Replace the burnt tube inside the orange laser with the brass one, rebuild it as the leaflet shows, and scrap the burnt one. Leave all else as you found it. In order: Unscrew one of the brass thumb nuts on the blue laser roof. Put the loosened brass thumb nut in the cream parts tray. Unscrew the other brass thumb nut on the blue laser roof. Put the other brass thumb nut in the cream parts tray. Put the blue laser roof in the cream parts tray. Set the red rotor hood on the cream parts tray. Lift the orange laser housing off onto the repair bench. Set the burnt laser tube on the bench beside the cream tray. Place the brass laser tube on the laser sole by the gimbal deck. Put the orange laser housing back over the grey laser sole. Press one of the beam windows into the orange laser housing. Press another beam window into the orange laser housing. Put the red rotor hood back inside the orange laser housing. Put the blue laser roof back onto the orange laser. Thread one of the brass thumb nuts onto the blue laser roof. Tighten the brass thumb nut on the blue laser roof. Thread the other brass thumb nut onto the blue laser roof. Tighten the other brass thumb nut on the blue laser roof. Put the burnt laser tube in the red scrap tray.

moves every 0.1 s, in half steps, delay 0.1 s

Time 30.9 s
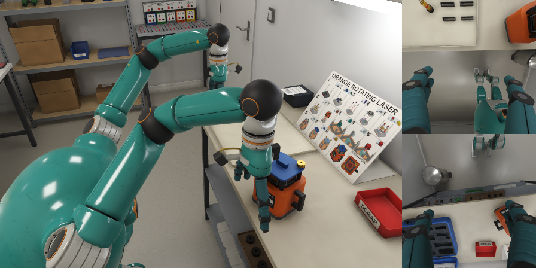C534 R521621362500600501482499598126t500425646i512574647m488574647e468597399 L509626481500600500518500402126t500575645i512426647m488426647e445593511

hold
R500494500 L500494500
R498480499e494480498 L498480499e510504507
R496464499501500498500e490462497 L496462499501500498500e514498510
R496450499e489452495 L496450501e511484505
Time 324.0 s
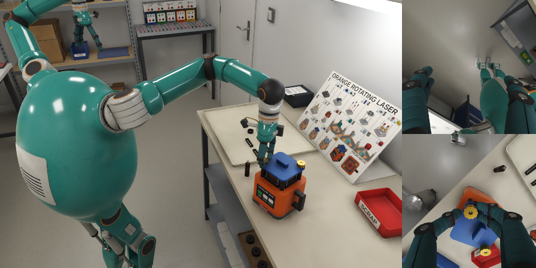C534 R543651431500600500532500595027t500477645i512522647m488522647e503597493 L370599575500600500582500443126t500575645i512426647m488426647e302571568

R502500501499390502500
R502500501499388502500
R502500501500388500500
R502500501500390500500
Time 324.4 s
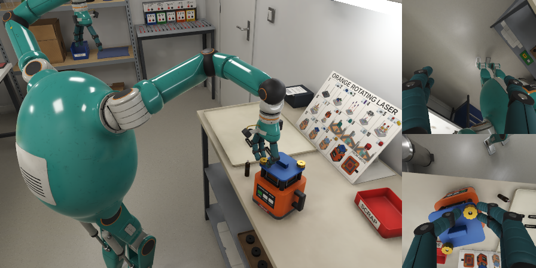C534 R543651431500600500453500588027t500477645i512522647m488522647e502593493 L370599575500600500582500443126t500575645i512426647m488426647e302571568

R502500501500390500500
R499500502500390500500
R499500502500390500500
R499500502500388500500
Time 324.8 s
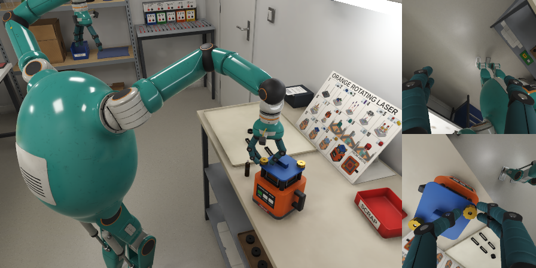C534 R543651431500600500403500526027t500477645i512522647m488522647e501589492 L370599575500600500582500443126t500575645i512426647m488426647e302571568

R501500502500388500500
R499500502499390502500
R499500502500390500500
R500500500500388500500
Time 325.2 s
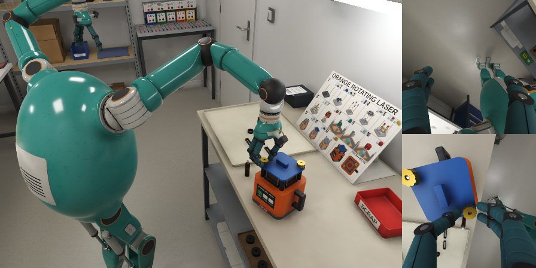C534 R543651431500600500415500447027t500477645i512522647m488522647e500583491 L370599575500600500582500443126t500575645i512426647m488426647e302571568

R498500499500388500500
R498500501500390500500t500503500i500496500m500496500
R498500501500390500500t500504500i500495500m500495500
R500500500500396500500t500504500m500495500
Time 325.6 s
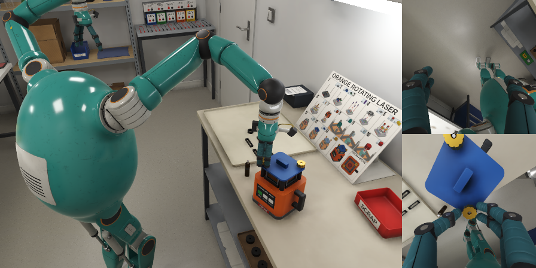C534 R543651432500600500481500402025t500478645i512520647m488521647e499576489 L370599575500600500582500443126t500575645i512426647m488426647e302571568

R500500500500434500500t500504500i500496500m500495500
R500500500500484500500t500501500i500499500m500498500
R500500500500542500500t500505498i500496498m500496498
R500500500500588500500t500509496i500493497m500494497
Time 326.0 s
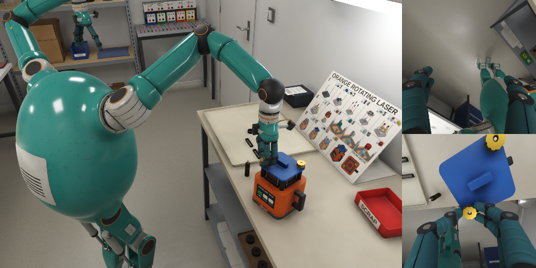C534 R543651432501600500515500401019t500481645i512517647m488517647e498572487 L370599575500600500582500443126t500575645i512426647m488426647e302571568

R502500499500608500500t500510496i500493497m500493497
R502498499500610500500i500493498m500493498
R501498498500610500500
R501498498500612500500
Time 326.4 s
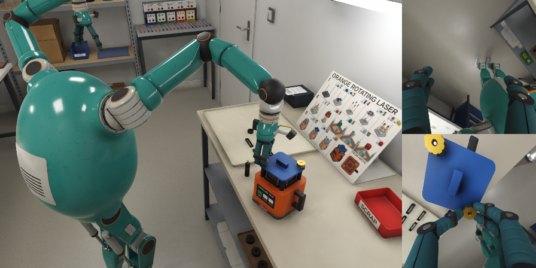C534 R543651432500600500441500419016t500482645i512516646m488516646e499579490 L370599575500600500582500443126t500575645i512426647m488426647e302571568

R501498498500612500500
R501498498500610500500
R501498498500610500500
R501498498498612499500
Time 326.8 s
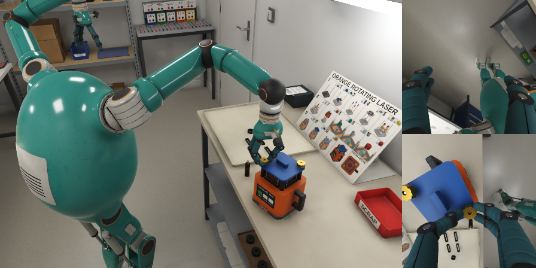C534 R543651431500600501401500488016t500482645i512516646m488516646e501585492 L370599575500600500582500443126t500575645i512426647m488426647e302571568

R499500498498612499500
R499498498500612500500
R499498498500610500500e504514499
R499500498500610500500
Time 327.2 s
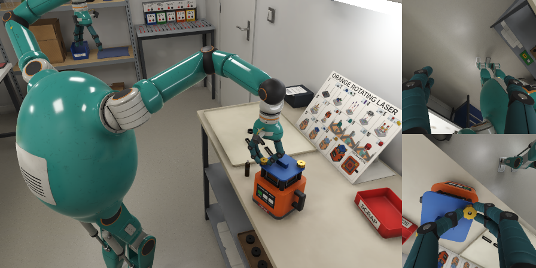C534 R543651431500600500424500565016t500482645i512516646m488516646e502591493 L370599575500600500582500443126t500575645i512426647m488426647e302571568

R499498498500612500500
R499498498500612500500
R499498498498610499500
R498498499498610499500
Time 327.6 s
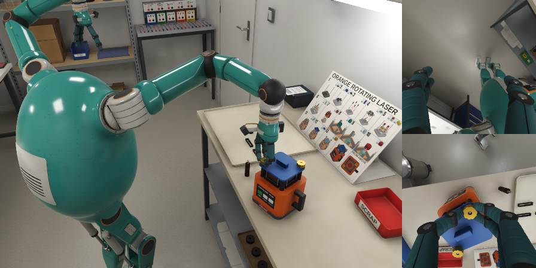C534 R543651431500600500496500600016t500483645i512516646m488516646e503595493 L370599575500600500582500443126t500575645i512426647m488426647e302571568

R498498499500612500500
R498498499501612498500
R498498499500612500500
R498498499500610500500e500508500
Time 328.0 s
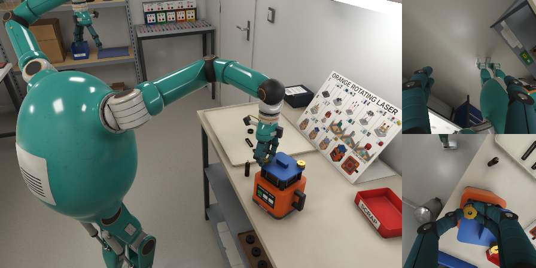C534 R542651431500600500570500571016t500483645i512516646m488516646e503599493 L370599575500600500582500443126t500575645i512426647m488426647e302571568

R498498499500610500500
R498498499498612499500
R500498500498612499500
R499498502500610500500
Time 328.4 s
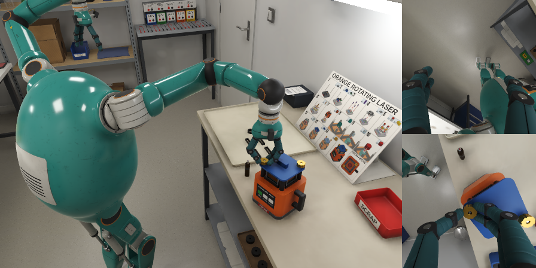C534 R542651431500600500600500497016t500483645i512516646m488516646e503602493 L370599575500600500582500443126t500575645i512426647m488426647e302570567

R500498500500610500500
R500498500500604500500t500507498i500495498m500494498
R500498500500566500500t500502499i500498499m500498499
R498498499500526500500t500499500i500501500m500501500
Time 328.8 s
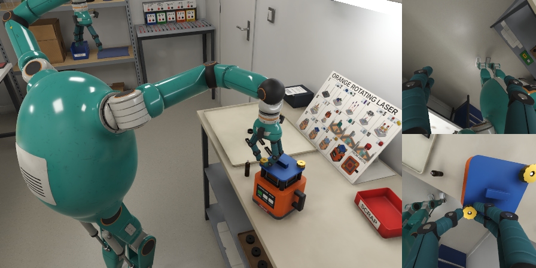C534 R543651432500600500571500429017t500482645i512516646m488516646e503604493 L370599575500600500582500443126t500575645i512426647m488426647e302570567

Rt500498500i500502500m500503500
Rt500497500i500504500m500504500
hold
R500500500
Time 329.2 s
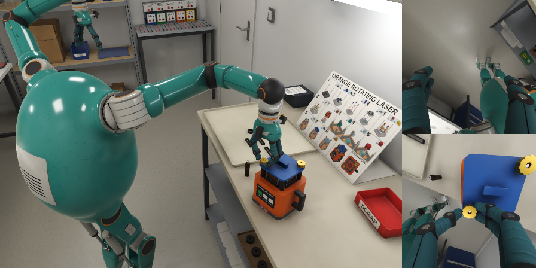C534 R542651431500600500567500426022t500479645i512519646m488519646e504605493 L370599575500600500582500443126t500575645i512426647m488426647e302570567

Rt500500499
Rt500500499i500502500m500502500
Rt500499500
hold
hold
Rt500499501
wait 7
R500500500500456500500
R500500500500410500500
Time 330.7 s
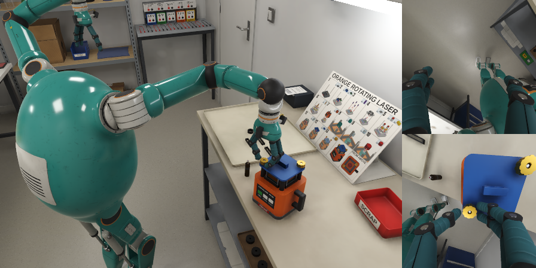C534 R542651431500600500567500426028t500477646i512522646m488522647e504605493 L370599575500600500582500443126t500575645i512426647m488426647e302570567

R498500499500394500500
R499500498500392500500
R501500498500392500500
R501500498500392500500
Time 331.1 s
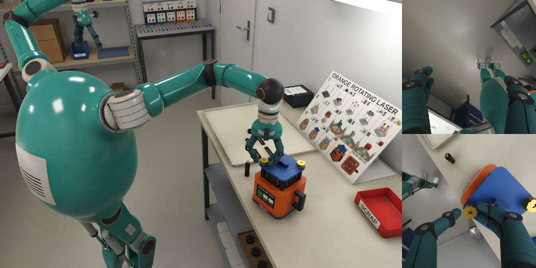C534 R542651431500600500599500488028t500477646i512522646m488522647e503603494 L370599575500600500582500443126t500575645i512426647m488426647e302570567

R501500498499392502500
R501500498499392502500e501480498
R502500499500392500500
R500500500502392501500
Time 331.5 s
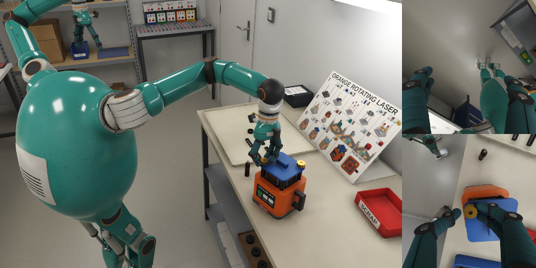C534 R542651431500600500578500563028t500477646i512522646m488522647e503600493 L370599575500600500582500443126t500575645i512426647m488426647e302570568

R501500498500394500500
R502500499500394500500
R502500501499392502500
R502500501499392502500
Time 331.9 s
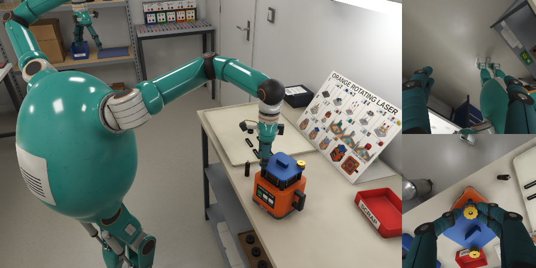C534 R543651431501600500510500600028t500477646i512522646m488522647e503596493 L370599575500600500582500443126t500575645i512426647m488426647e302571568

R502500501500392500500
R502500501500392500500
R499500502500392500500
R501500502500392500500
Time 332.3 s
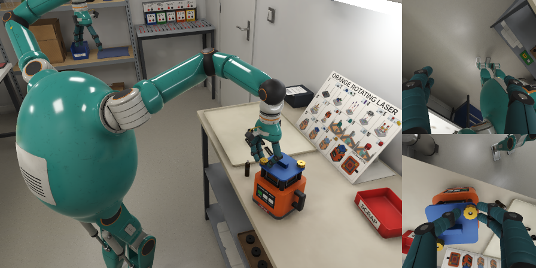C534 R543651431500600500435500576028t500477646i512522646m488522647e502592493 L370599575500600500582500443126t500575645i512426647m488426647e302571568

R501500502500392500500
R499500502500394500500
R500500500500394500500
R500500500500392500500
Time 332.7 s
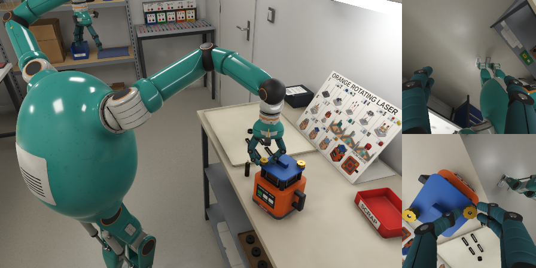C534 R543651431500600500400500507028t500477646i512522646m488522647e501587492 L370599575500600500582500443126t500575645i512426647m488426647e302571568

R499500502499392502500
R499500502499392502500
R499500502500392500500
R498500501502392501500t500504500i500496500m500496500
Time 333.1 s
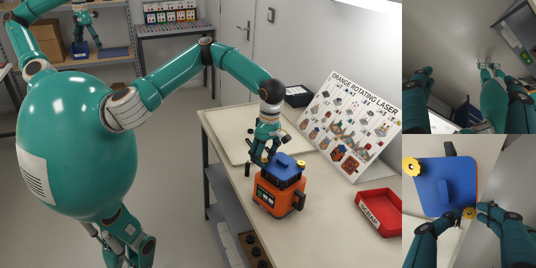C534 R543651431500600500425500433028t500477646i512522646m488522647e500582491 L370599575500600500582500443126t500575645i512426647m488426647e302571568

R498500501500394500500t500505500m500495500
R500500500500400500500t500505500i500495500
R500500500500436500500t500504500i500495500m500495500
Rt500503498i500499499m500498499
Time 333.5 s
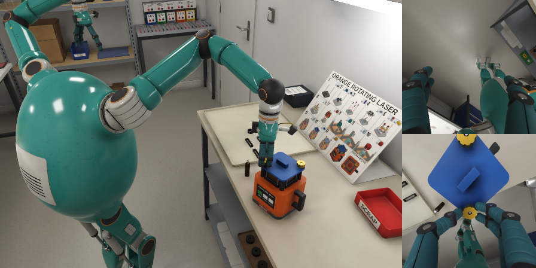C534 R543651432500600500494500400021t500480646i512519646m488518647e499575489 L370599575500600500582500443126t500575645i512426647m488426647e302571568

R498500499500496500500t500507497i500497498m500496498
Rt500511495i500494497m500494497
Rt500510496i500494498
Rm500494498
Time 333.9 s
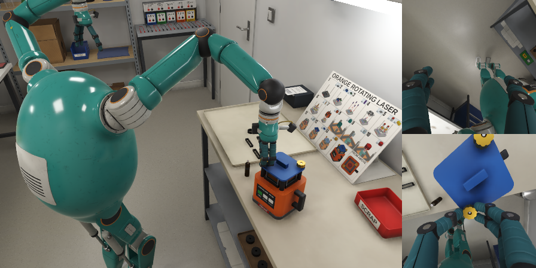C534 R543651432500600500504500400017t500482645i512516645m488517646e498574488 L370599575500600500582500443126t500575645i512426647m488426647e302571568

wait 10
R501498498500542500500t500511496i500493498m500492498
R501498498500584500500t500515494i500490497m500489496
R502498499500600500500t500516494
R501498498500600500500i500490497m500489496
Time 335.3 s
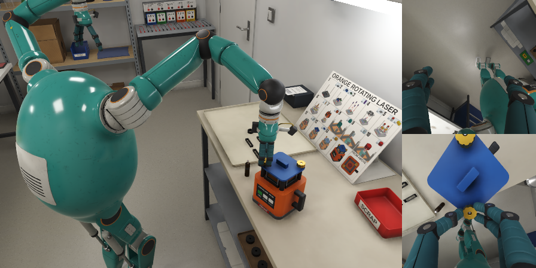C534 R543651432500600500475500403016t500482645i512516646m488516646e499577489 L370599575500600500582500443126t500575645i512426647m488426647e302571568

R501498498500600500500
R501498498498600499500
R501498498498600499500
R501498498500600500500
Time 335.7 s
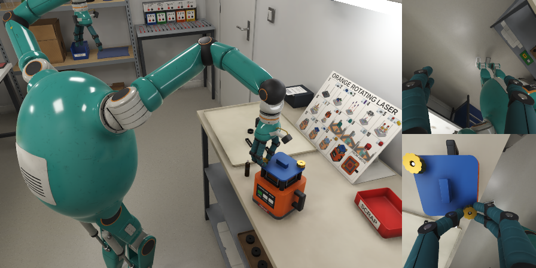C534 R543651432500600500416500446016t500483645i512516646m488516646e500583491 L370599575500600500582500443126t500575645i512426647m488426647e302571568

R499498496500600500500
R499498496500600500500
R499498498501600498500
R499498498499600498500
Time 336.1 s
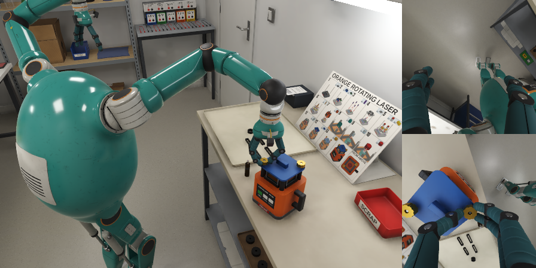C534 R543651431500600500401500516016t500483645i512516646m488516646e502589492 L370599575500600500582500443126t500575645i512426647m488426647e302571568

R499498498500600500500
R499498498500600500500
R499498498500600500500e502510501
R498498499500598500500i500489496m500488496
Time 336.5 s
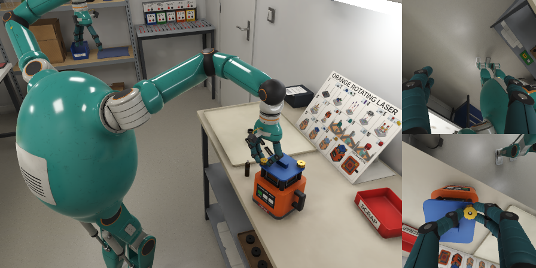C534 R543651431500600500438500579016t500483645i512516646m488516646e502593493 L370599575500600500582500443126t500575645i512426647m488426647e302571568

R498498499500582500500
R498498499500564500500
R498498499500556500500
R498498499500554500500t500512495i500491496m500489496
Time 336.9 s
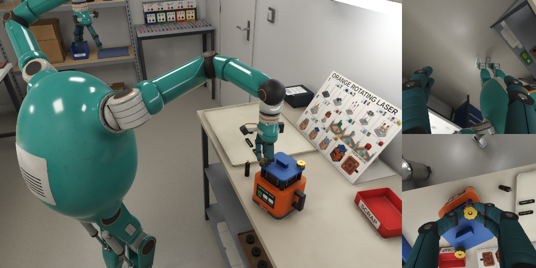C534 R543651431500600500495500600016t500483645i512516646m488517646e503596493 L370599575500600500582500443126t500575645i512426647m488426647e302571568

R498498499498554499500t500510496i500493497m500491497
R498498499498554499500
R498498499500554500500
R498498499500554500500
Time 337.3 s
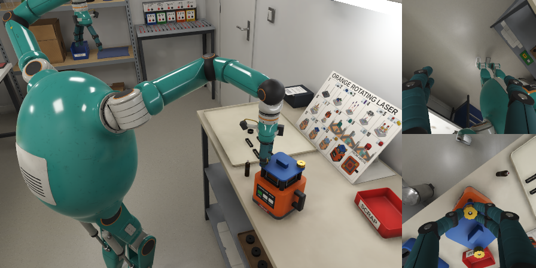C534 R543651431500600500534500594016t500483645i512516646m488517646e503598493 L370599575500600500582500443126t500575645i512426647m488426647e302571568

R500498500500554500500
R500498500500554500500
R500498500500554500500
R500498500500554500500
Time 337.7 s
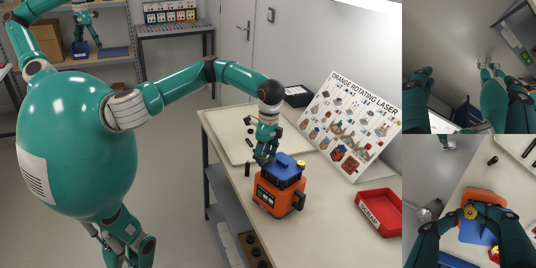C534 R542651431500600500568500573016t500483645i512516646m488517646e503600493 L370599575500600500582500443126t500575645i512426647m488426647e302571568

R500498500500554500500t500512495i500491497m500490496
R500498500500554500500t500513494i500490496m500488495
R500498500500554500500t500515494i500488496m500487495
R500498500500552500500
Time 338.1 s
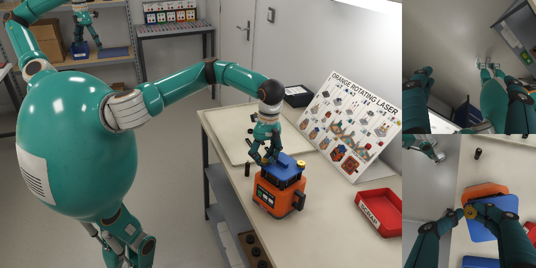C534 R542651431500600500591500541016t500483645i512516646m488517646e503601493 L370599575500600500582500443126t500575645i512426647m488426647e302571568

R500498500500540500500i500489496
R500498500500526500500
R500500500500496500500
hold
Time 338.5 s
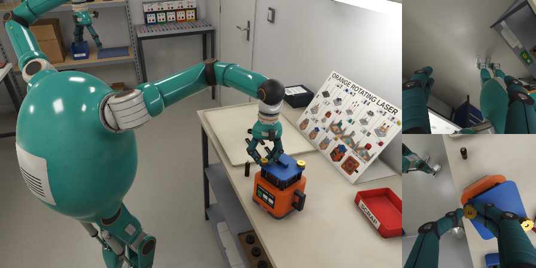C534 R542651431500600500599500512016t500483645i512516646m488516646e504602493 L370599575500600500582500443126t500575645i512426647m488426647e302571568

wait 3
Rt500512495i500492497m500491496
Rt500504499i500497499m500497499
Rt500499500i500501500m500501500
Rt500498500i500502500m500502500
Rt500497500i500503500m500503500
Rt500496500i500504500m500504500
Ri500504500
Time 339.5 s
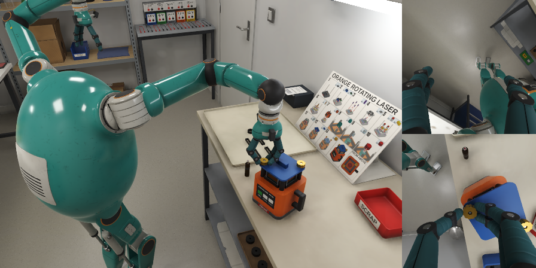C534 R542651431500600500598500518021t500481645i512518646m488518646e503602493 L370599575500600500582500443126t500575645i512426647m488426647e302571568

Ri500502500
Rt500498500i500502500m500502500
hold
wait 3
R500486500
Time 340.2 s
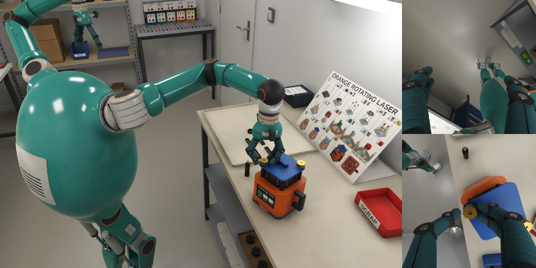C534 R542651431500600500598500517029t500476646i512522646m488522646e503602493 L370599575500600500582500443126t500575645i512426647m488426647e302571568

R500472500t500501499
R499464504t500504499i500498500m500498500
R495466509t500501500i500501500m500501500e488464505
R491476531t500504499i500497499m500497499e473456521
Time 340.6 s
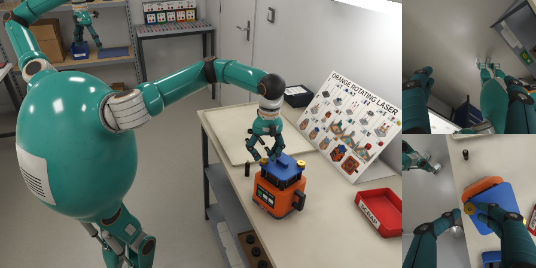C534 R542646432500600500598500518028t500477645i512522646m488522646e503599493 L370599575500600500582500443126t500575645i512426647m488426647e302571568

R487486552501500498500t500498501i500500501m500500501e460474538
R482496576e447500553
R479502588501500498500i500501501m500501501
R478522583501500498500t500499500
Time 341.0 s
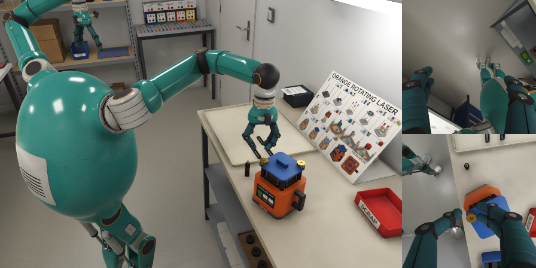C534 R540643442501600501598499518026t500478645i512521647m488522647e495594501 L370599575500600500582500443126t500575645i512426647m488426647e302571568

R481546572501500498500
R486570554501500498500
R490584541501500498500
R494582529501500498500
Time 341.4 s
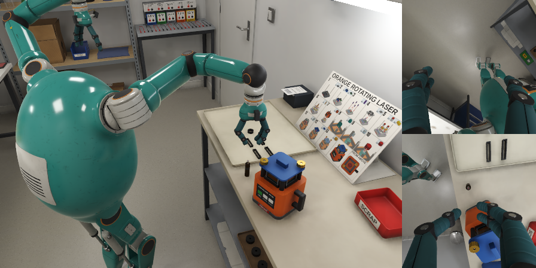C534 R536652458503600500598497518028t500477645i512522647m488522647e484602511 L370599575500600500582500443126t500575645i512426647m488426647e302571568

R496568522501500498500
R496548515
R497530510
R499516504
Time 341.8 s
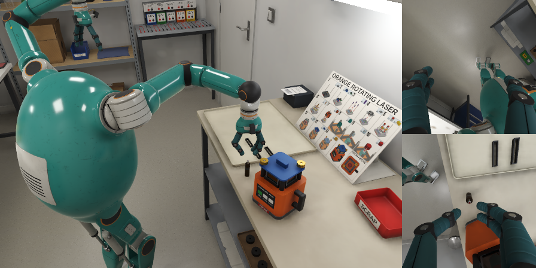C534 R534667463503600501598496518028t500477645i512522647m488522647e479611514 L370599575500600500582500443126t500575645i512426647m488426647e302571568

hold
hold
hold
R501514498
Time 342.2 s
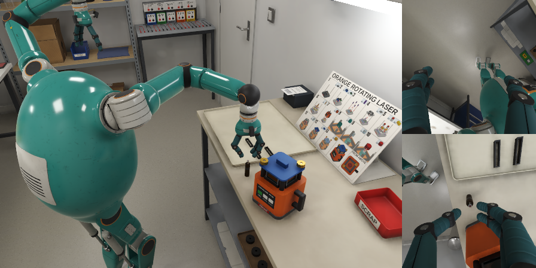C534 R534669463503600501598496518028t500477645i512522647m488522647e479612514 L370599575500600500582500443126t500575645i512426647m488426647e302571568

R501532498
R502544499501500498500
R502546501
R500540500
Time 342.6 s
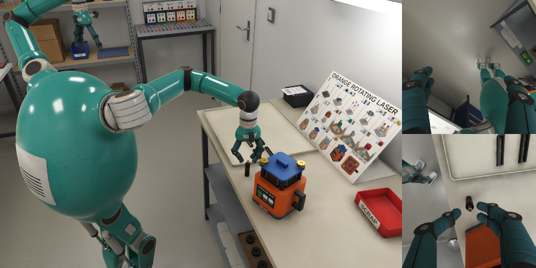C534 R535676463504600501598496518028t500477645i512522647m488522647e479616514 L370599575500600500582500443126t500575645i512426647m488426647e302571568

R500530500
R500516500
hold
hold
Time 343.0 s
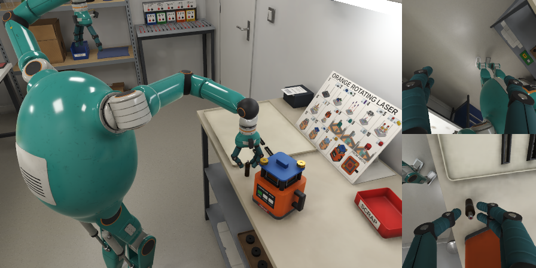C534 R535681463504600501598496517028t500477645i512522647m488522647e478620513 L370599575500600500582500443126t500575645i512426647m488426647e302571568

Rt500504500i500495500m500495500
Rt500505500m500494500
Ri500495500
Rt500505500i500494500m500494500
Rt500505500i500494500m500494500
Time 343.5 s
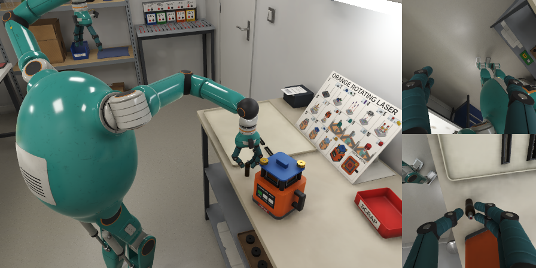C534 R534681463504600501598496517018t500481645i512517647m488517647e478620513 L370599575500600500582500443126t500575645i512426647m488426647e302571568

Ri500494500m500494500
Rt500505500i500494499m500494499
Rt500499500i500499499m500494499
Rt500503499i500497499m500498499
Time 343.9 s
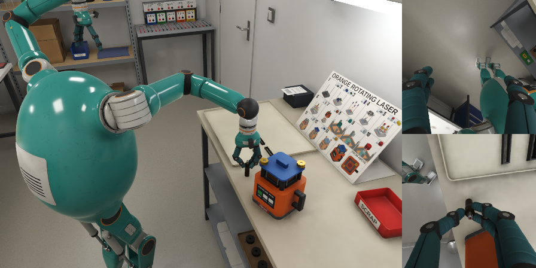C534 R535681463504600501598495517010t500485646i512513647m488511647e478620513 L370599575500600500582500443126t500575645i512426647m488426647e302571568

Rt500506497i500495498m500496498
Rt500509496i500494498m500496498
Rt500507497i500495498m500496498
hold
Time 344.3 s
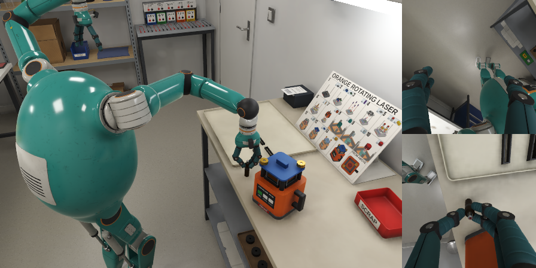C534 R534681463504600501598496517008t500486645i512512647m488510647e478620513 L370599575500600500582500443126t500575645i512426647m488426647e302571568

Ri500494498
hold
hold
R500486500t500507498
R500470500500498500500
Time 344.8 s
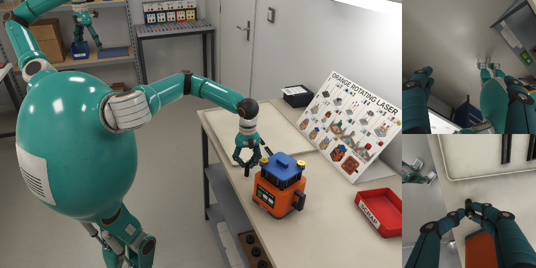C534 R534681463504600501598496518008t500486645i512512647m488510646e478620513 L370599575500600500582500443126t500575645i512426647m488426647e302571568

R500452500500494500500m500495499
R504436501500490500500t500507497m500495498
R518422503500488500500t500508497i500493497m500494498
R533418508499486502500i500492497
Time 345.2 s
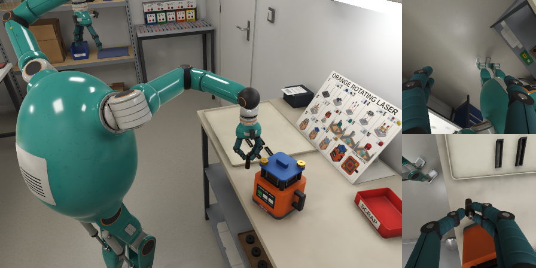C534 R535669463505600501597495523008t500486645i512512647m488510647e479614514 L370599575500600500582500443126t500575645i512426647m488426647e302571568

R551424513499484502500
R560436515500484500500
R561454518500484500500
R556472516500486500500
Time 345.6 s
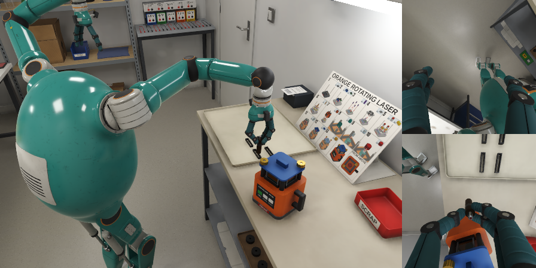C534 R546654466504600502594496534008t500486645i512512647m488510647e485605510 L370599575500600500582500443126t500575645i512426647m488426647e302571568

R542484512501492498500
R527492508501496498500
R513496504
hold
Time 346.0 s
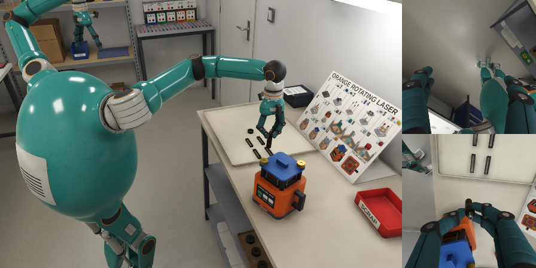C534 R554651468503600502592496539008t500486645i512512647m488510647e490602507 L370599575500600500582500443126t500575645i512426647m488426647e302571568

hold
hold
B501499500
B502495500
B505490499
